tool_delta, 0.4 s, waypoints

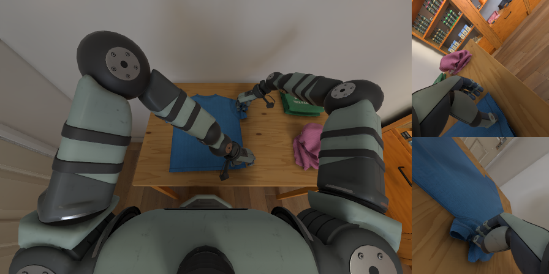R 183 549 480, -1 100 1, -99 -1 17, 0, tips 15 38 102, 18 48 106, 5 44 105, -11 40 103. L 143 540 181, 1 100 0, -99 1 -11, 51, tips 13 -8 105, 18 -72 106, 3 -71 105, -11 -71 102. Base. Head 0 60. Camera 563, 0 87 50, 100 0 0

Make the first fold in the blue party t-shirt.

R500500503500500500500t503530481i498476488m499490495r500500500 L498500501500500500472t500487500i500514500m500512500r500512500 B500500500
